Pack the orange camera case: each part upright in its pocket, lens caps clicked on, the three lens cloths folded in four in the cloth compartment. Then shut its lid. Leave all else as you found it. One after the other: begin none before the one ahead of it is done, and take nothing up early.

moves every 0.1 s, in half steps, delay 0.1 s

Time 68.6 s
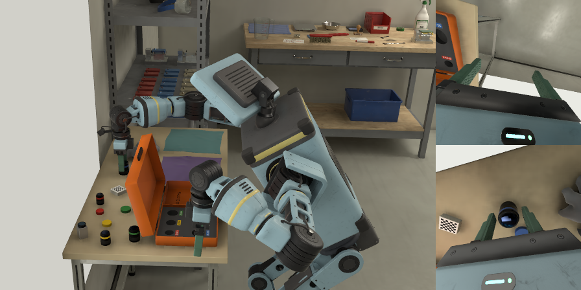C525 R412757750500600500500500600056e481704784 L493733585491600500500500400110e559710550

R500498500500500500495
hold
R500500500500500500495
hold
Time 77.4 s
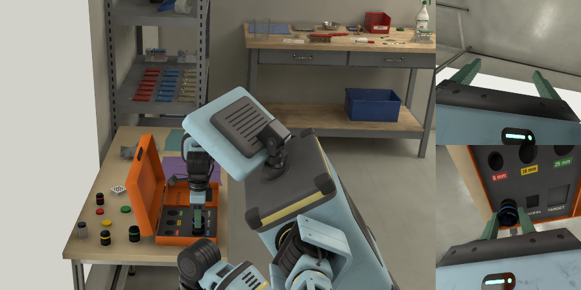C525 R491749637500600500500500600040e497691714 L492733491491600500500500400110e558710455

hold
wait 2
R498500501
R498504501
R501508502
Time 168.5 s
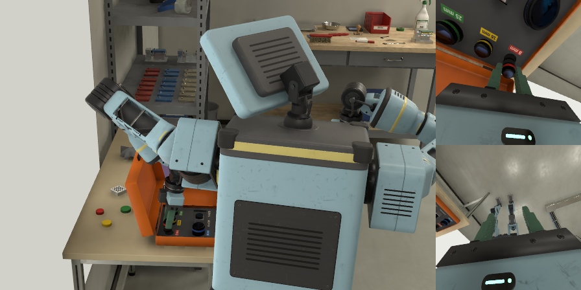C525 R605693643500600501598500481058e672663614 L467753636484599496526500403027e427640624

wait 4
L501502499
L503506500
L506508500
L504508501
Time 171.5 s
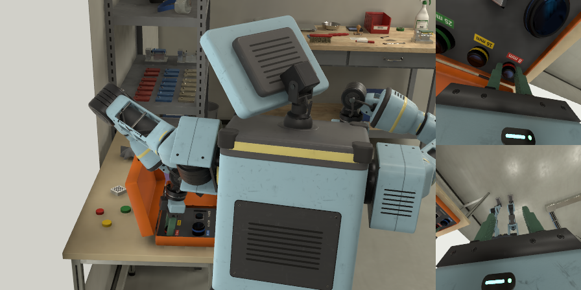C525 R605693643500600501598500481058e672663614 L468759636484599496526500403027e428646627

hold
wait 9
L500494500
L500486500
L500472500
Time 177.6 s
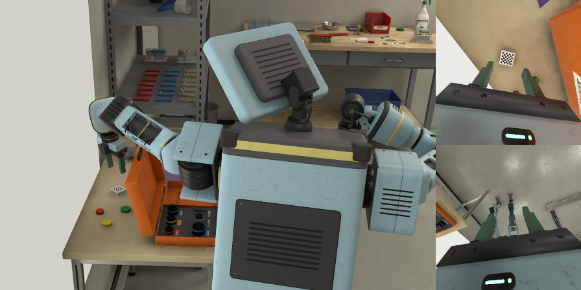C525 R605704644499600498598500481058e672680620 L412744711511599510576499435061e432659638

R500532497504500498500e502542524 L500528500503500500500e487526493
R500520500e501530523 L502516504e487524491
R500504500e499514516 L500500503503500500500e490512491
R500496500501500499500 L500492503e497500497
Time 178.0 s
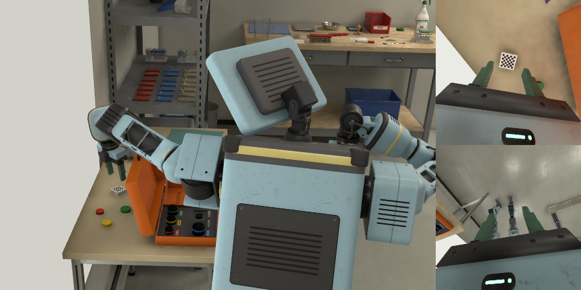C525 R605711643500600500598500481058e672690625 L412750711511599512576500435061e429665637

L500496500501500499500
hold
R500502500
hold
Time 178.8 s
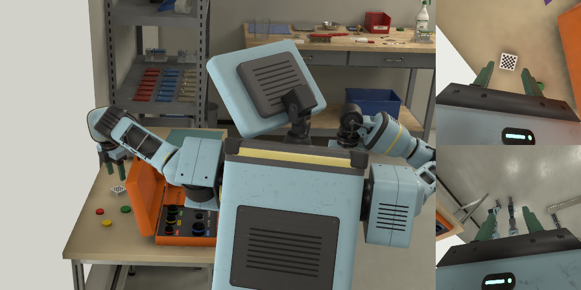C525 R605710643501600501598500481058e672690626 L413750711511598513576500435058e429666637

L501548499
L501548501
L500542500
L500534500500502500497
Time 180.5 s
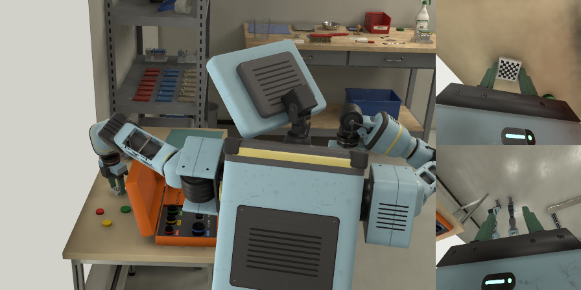C525 R605710643501600501598500481058e672690626 L413765711511598513575500434043e430674641

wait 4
L500492500
L499482499
L499464499
L499450499
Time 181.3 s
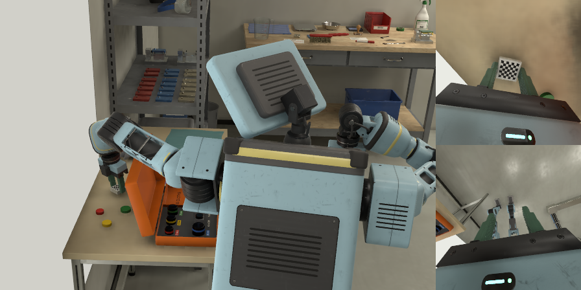C525 R605710643501600501598500481058e672690626 L413763711512598513575500434043e430672640

L501442499
L501446499
L499460499
L499476499
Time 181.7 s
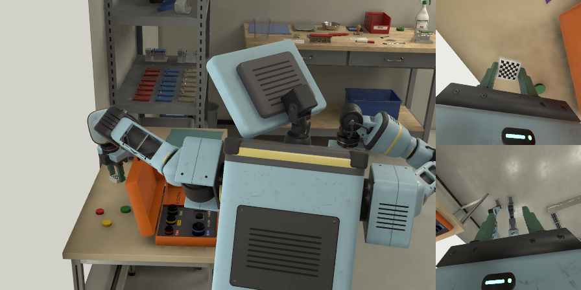C525 R605710643500600501598500481058e672690626 L413751711512598513575500434043e428666637

L500488500
hold
hold
hold
R500494500 L499492501
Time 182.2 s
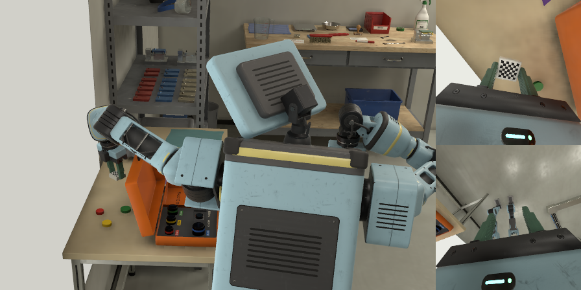C525 R605710643501600501598500481058e672690626 L413749711512598513575500434043e428665636

R499476499503500500500e500476492 L500474503e504478498
R499456499e499454483 L500452503503500500500e507458498
R499442499503500500500e496442478 L503438503e510446495
R500446497500500500500e493450478 L501444499500500500500e513452498
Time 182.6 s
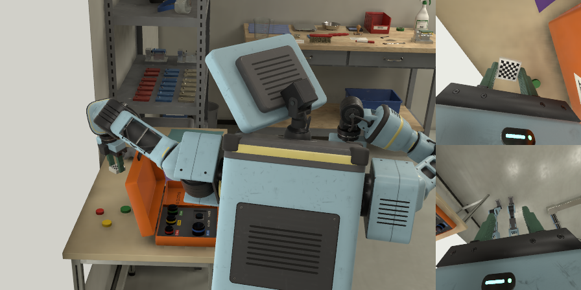C525 R605704643501600502598500481058e671684625 L413742712512598515575501434043e429660635

R500446500503500500500e492452476 L501444501e515454498
R500458500500500500500e492458473 L501458499500500500500e518464501
R501474501e492468468 L500478497e523482508
R500496503496500502500e494482471 L500500497496500502500e526502513
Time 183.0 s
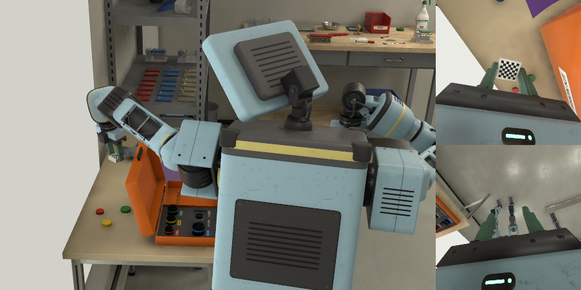C525 R605692642501600503598500481058e670674620 L413730711512598515575501434043e432651635

R500508503e498498485 L501512499
R501510501497500500500
R500500500 L499500501
hold
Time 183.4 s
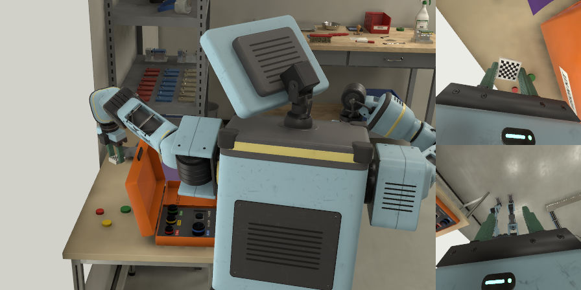C525 R605694643500600500598500481058e669672616 L413732711511599512575500434043e436652637

hold
L501490499
L501480499
L504460496499500501500
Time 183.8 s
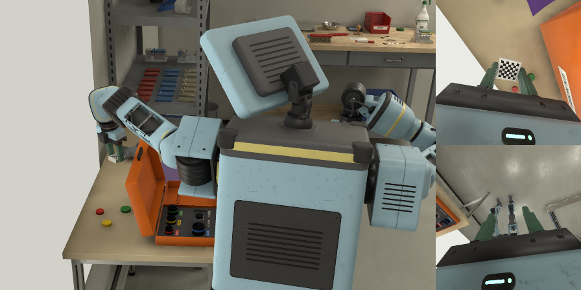C525 R605693643500600501598500481058e669672616 L413731711511599513576500434043e435651637

L505440491
L511422488497498500500
L513414482496496502500
L523414478496494504500
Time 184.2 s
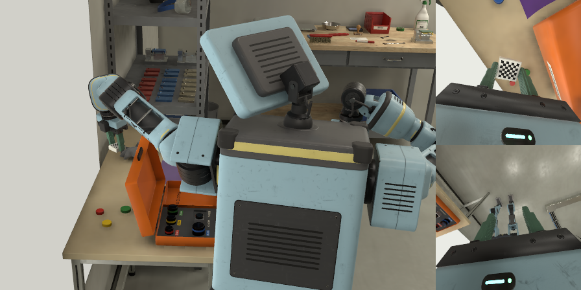C525 R605693643500600501598500481058e669672616 L415717709510599512576500435043e434643633

L533422470496490504500
L544430461494488503500
L552440455494488503500
L559446454494486503500
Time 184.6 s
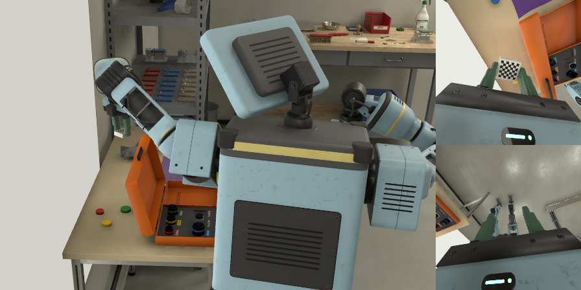C525 R605693643500600501598500481058e669672616 L423701702507599509581500441043e434629625

L560450452496486502500
L566458452496486502500
L573470453496484502500e517452464
L576486456497482500500e500476467
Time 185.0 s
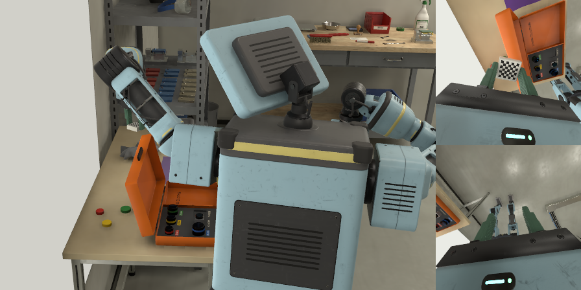C525 R605693643500600501598500481058e669672616 L435692694505600508586500448043e436615615

L579498458499482499500e489490468
L580506460500482500500e492494479
L582508461500480500500e502488486
L583510462500480500500e502492491
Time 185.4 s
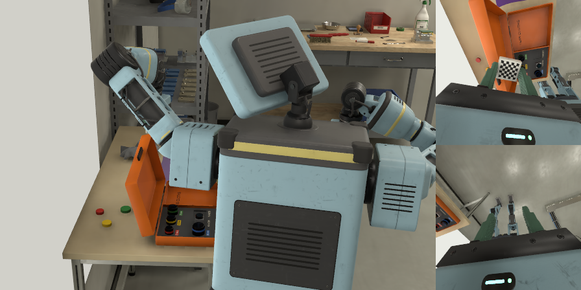C525 R605693643500600501598500481058e669672616 L454691684503600507592500462043e436611609

L582512464500482500500e500498497
L579518464501482499500e500502503
L578524463501482499500e502504510
L571540467501482499500e500514521
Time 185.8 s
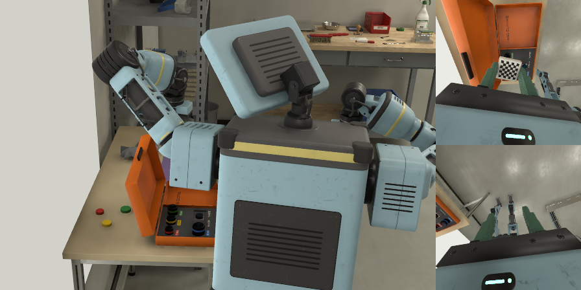C525 R605693643500600501598500481058e669672616 L472695676502600508597500475043e437610609

L561556472504484498500e506514529
L544574478504486498500e504522537
L532580486504488498500e505524539
L521588489504490498500e509530546
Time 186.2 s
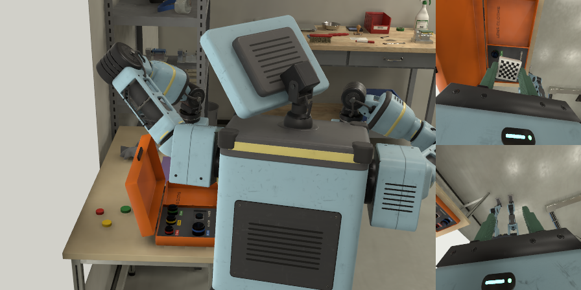C525 R605693643500600501598500481058e669672616 L484708671501599511599500486043e438613615

L518588492506492500500e503538547
L517588491506492500500e508544551
L515590492504490498500e506552552
L515586492506492500500e512550549
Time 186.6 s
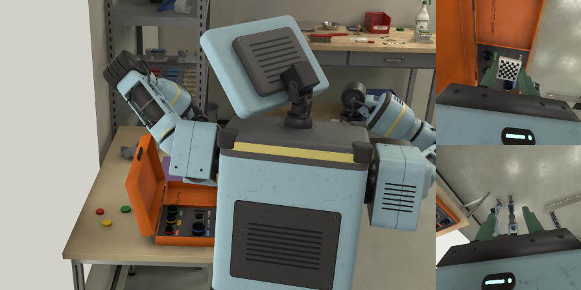C525 R605693643500600501598500481058e669672616 L488727669501599514600500493043e440621626

L514590491506492500500
L515578495507492498500
L511572494
L506558497501496499500
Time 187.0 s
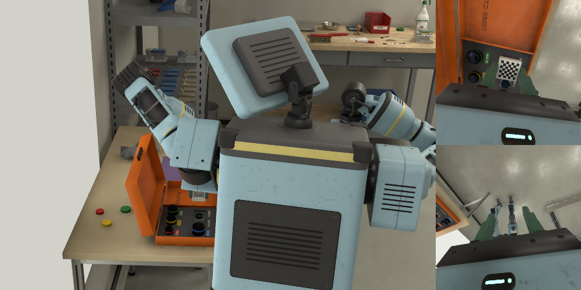C525 R605693643500600501598500481058e669672617 L491745667500599517600500499043e444632637

L503544500
L500530500
L500518500
L500508500
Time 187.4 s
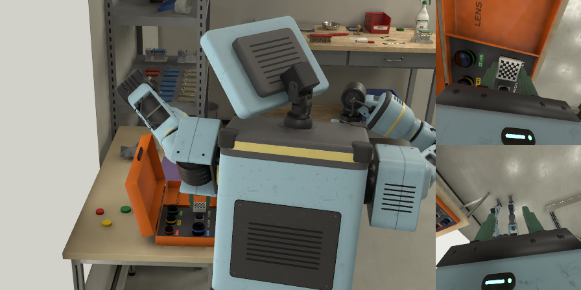C525 R605693643500600501598500481058e669672617 L492753667501598517600499500043e445639642

hold
hold
L499504499
L500506497
L501512496
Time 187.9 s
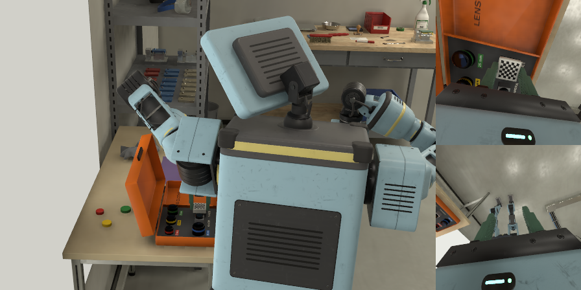C525 R605693643500600501598500481058e669672617 L492755667500598518600499500043e445641642

L503514497
L501510499
L500506500
hold
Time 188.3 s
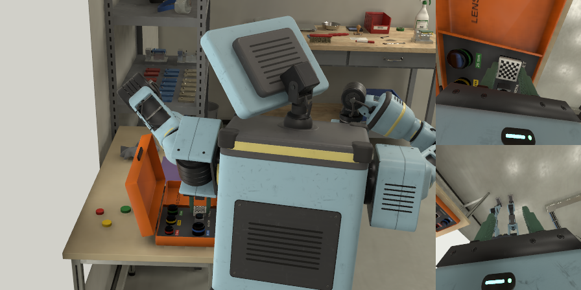C525 R605693643500600501598500481058e669673617 L492757666500598517600500500043e446643643

L500502500
hold
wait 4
L501502501
L503504500
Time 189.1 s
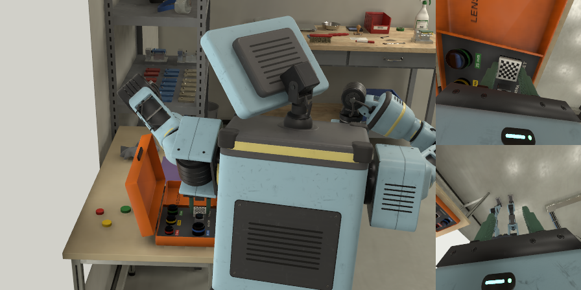C525 R605693643500600501598500481058e669672617 L492758666500598517600499500043e446643643

hold
L501504499
L500504500500500500500
L500504500
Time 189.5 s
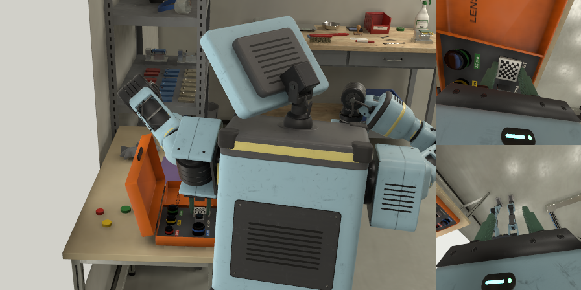C525 R605693643500600501598500481058e669672617 L492759666500598518600500500043e446644644

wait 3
L501502499
hold
L500504500
L500506500
hold
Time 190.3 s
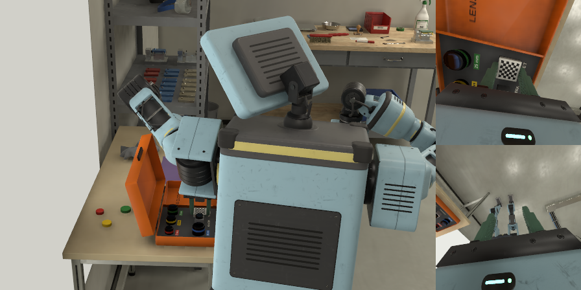C525 R605693643500600501598500481058e669672617 L492759666501598518600499500043e446644644

hold
hold
L500502500
L500498500
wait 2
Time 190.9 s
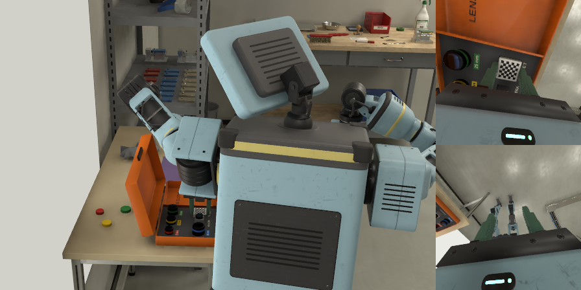C525 R605693643500600501598500481058e669673617 L492759666501598518600499500043e446644644

hold
L499500499
L499502499
L499504499
R500500500 L500504500
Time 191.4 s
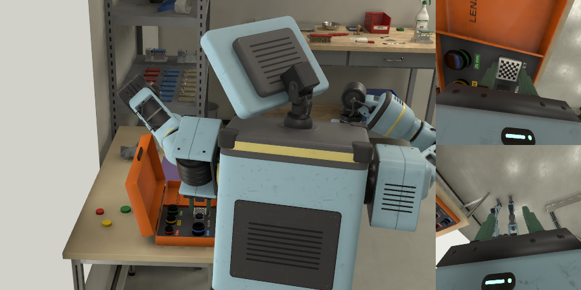C525 R605693643500600501598500481058e669672617 L492759666500598518600500500043e446644644

L500506500
hold
hold
L500502500
L500500500499500501510e507494501
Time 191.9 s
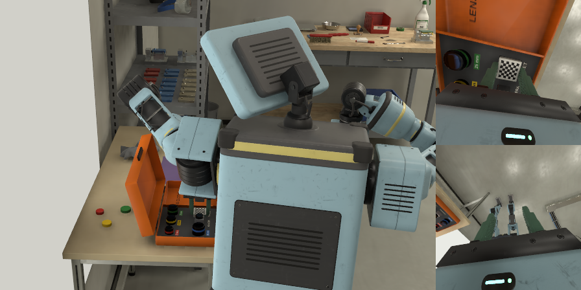C525 R605693643500600501598500481058e669672617 L492759666501598518600499500043e446644644

L500500500500500500509e507494501
L500500500501500501500e503496500
L500502497
hold
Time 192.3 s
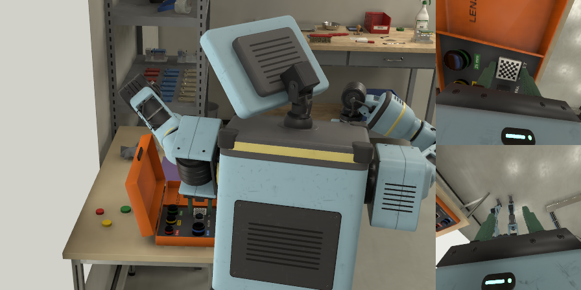C525 R605693643500600501598500481058e669672616 L492759666500598518600500500052e447644644

hold
hold
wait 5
L500492500
L500482500
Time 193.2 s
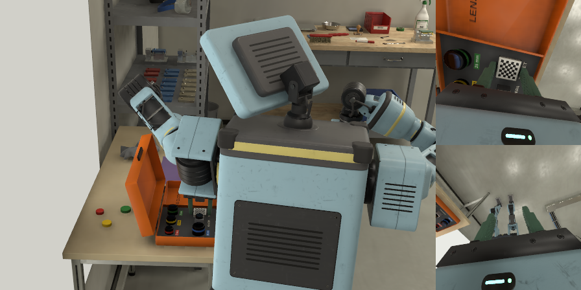C525 R605693643500600501598500481058e669672616 L492759666500598518600500500052e447644644

L499466499
L497450500
L494430500497506500500e480454465
L491418498493510502497e463456452
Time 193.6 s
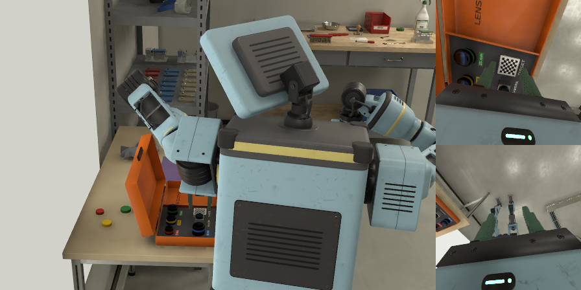C525 R605693643500600501598500481058e669672616 L492752666500598518600500500052e445638641

L487408496490514502500
L484406496490516502500
L484406496490516502500
L483404498490516502500
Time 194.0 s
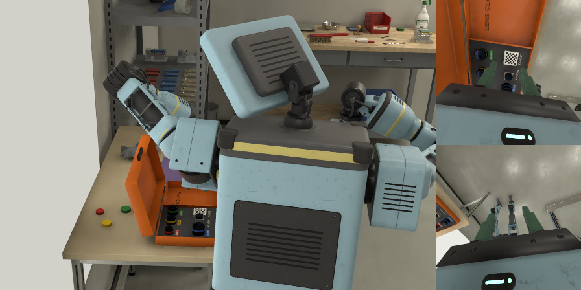C525 R605693643500600501598500481058e669672616 L489733666501599513600500490049e437629629

L480406498490516502500
L474406498490516502500
L462410497490516502500
L447418495490516502500
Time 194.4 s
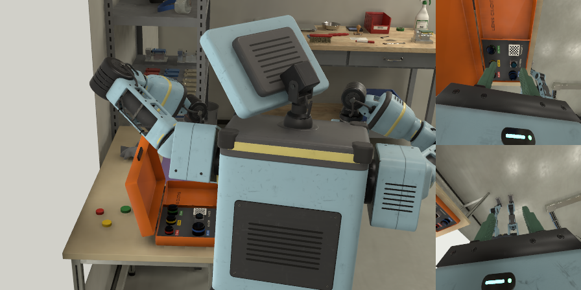C525 R605693643500600501598500481058e669672616 L485712665502600507598500478049e431624617

L433430496493516502500
L423440495494514503500e454534447
L413452494494514503500
L408466494497512503500
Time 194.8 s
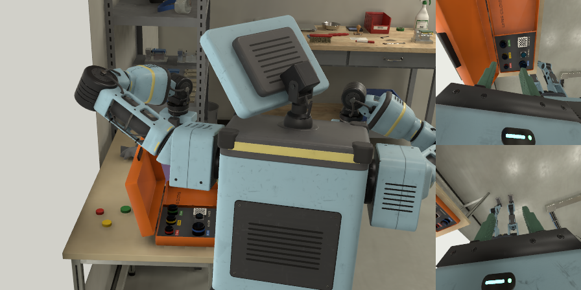C525 R605693643500600501598500481058e669672616 L472696664501600502594499467049e422628605

L412480495499510501500
L420492492499508501500e466576472
L426500492497508503500e476554473
L425502493500508503500e490502461
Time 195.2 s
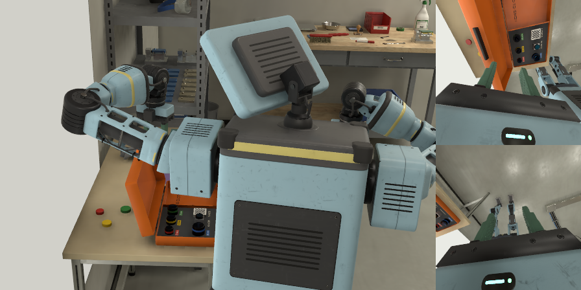C525 R605693643500600501598500481058e669672616 L454691662502600501591499458049e413642596

L418500492500508503500e498472452
L413508488500508503500e499472453
L410522488499510501500e501478460
L409532490500510500500
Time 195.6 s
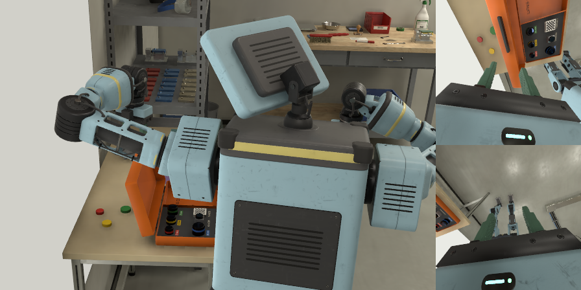C525 R605693643500600500598500481058e669672616 L438692660501600500588499452049e412641587

L415550490500510500500
L425560491501508501500
L433570490501508501500
L450580492499506501500
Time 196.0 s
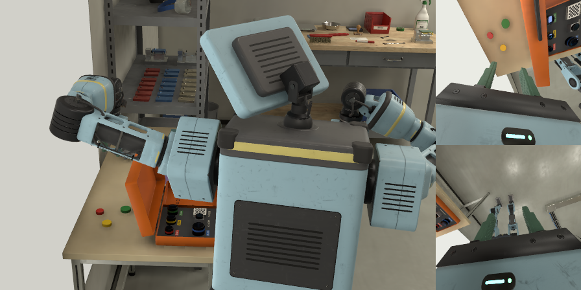C525 R605693643500600501598500481058e669672616 L420702658501600500584499446049e412639581

L467586494499504501500
L483594498
L494596497
L500598497501500501500
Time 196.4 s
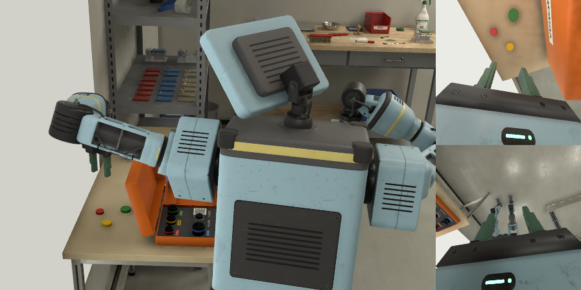C525 R605693643500600501598500481058e669672616 L412720657501600500582499443049e411642583

L501596499
L501596501
L500594500
L501578499
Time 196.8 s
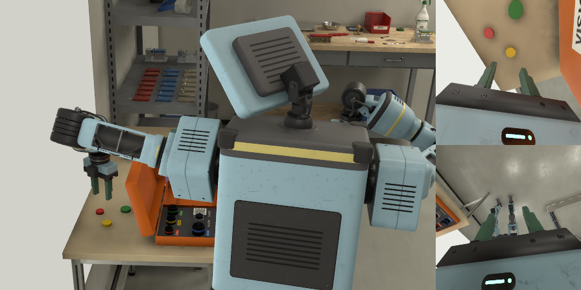C525 R605693643500600501598500481058e669672616 L412739656500600500582500443049e410649588

L503556500
L503534500
L501520499
L500510500
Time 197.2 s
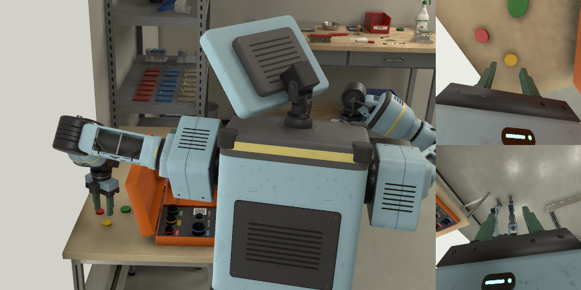C525 R605693643500600501598500481058e669672616 L413755656501600500582500443049e410656592

hold
hold
hold
L501504501500500500497
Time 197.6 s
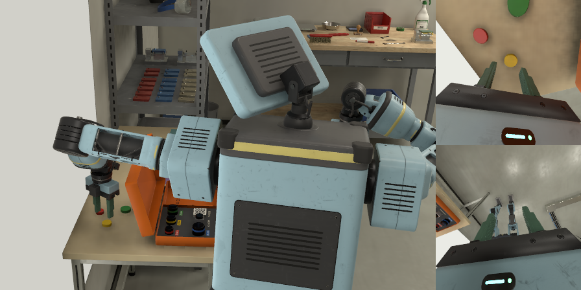C525 R605693643500600501598500481058e669672616 L413756656500600500582500443049e410656592

L501508501500500500496
L504516501
L507524501
L507530501
